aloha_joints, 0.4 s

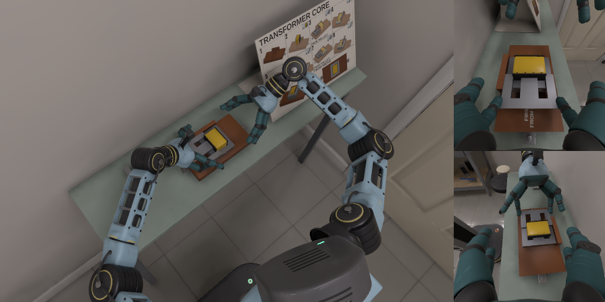R joints 44 63 -29 89 -63 89 -156, 493 -273 138, 7 76 -64, 100 -8 0, 112, tips 19 -66 131, 19 66 131, -19 66 131, -19 -66 131. L joints 64 8 -64 71 -91 60 -132, 522 -152 71, 0 -77 -64, -100 0 0, 112, tips 19 91 116, 19 -74 124, -19 -52 130, -19 52 130. Torso joints 594. Base. Camera 141 153 1075, 29 -32 -90, -64 -77 7
[1.115, 0.134, -1.109, 1.234, -1.586, 1.054, -2.304, 1.00, 0.019, 0.091, 0.116, 0.019, -0.074, 0.124, -0.019, -0.052, 0.130, -0.019, 0.052, 0.130, 0.771, 1.102, -0.502, 1.547, -1.103, 1.547, -2.731, 1.00, 0.019, -0.066, 0.131, 0.019, 0.066, 0.131, -0.019, 0.066, 0.131, -0.019, -0.066, 0.131, 0.594, 0.000, 0.000, 0.000]

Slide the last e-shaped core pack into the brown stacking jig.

[1.125, 0.102, -1.116, 1.203, -1.590, 1.049, -2.300, 1.00, 0.019, 0.092, 0.115, 0.019, -0.074, 0.125, -0.019, 0.004, 0.118, -0.019, -0.004, 0.118, 0.771, 1.102, -0.502, 1.547, -1.103, 1.548, -2.731, 1.00, 0.019, -0.066, 0.131, 0.019, 0.066, 0.131, -0.019, 0.066, 0.131, -0.019, -0.065, 0.131, 0.594, 0.000, 0.000, 0.000]
